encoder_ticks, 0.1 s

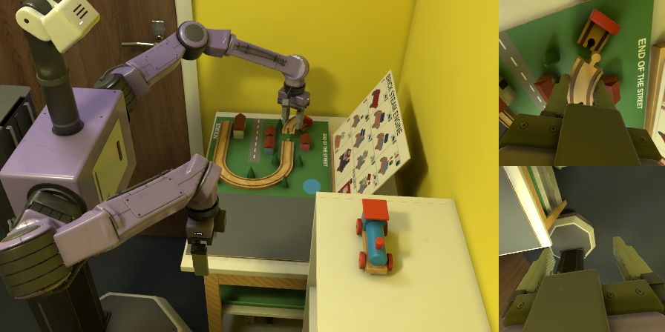R joints 152 48 46 126 -27 -92 85, 383 -182 992, 0 0 -100, 0 -100 0, 94. L joints 115 58 35 62 -37 -80 79, 541 551 809, 0 -1 -100, 90 -43 0, 40. Torso joints 669. Base. Camera 562 -923 1882, -9 75 -65, 99 11 -1
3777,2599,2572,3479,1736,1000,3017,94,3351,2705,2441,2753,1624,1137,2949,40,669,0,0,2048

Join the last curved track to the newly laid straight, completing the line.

3777,2599,2572,3479,1736,1000,3017,94,3300,2694,2441,2723,1627,1182,2925,28,669,0,0,2048
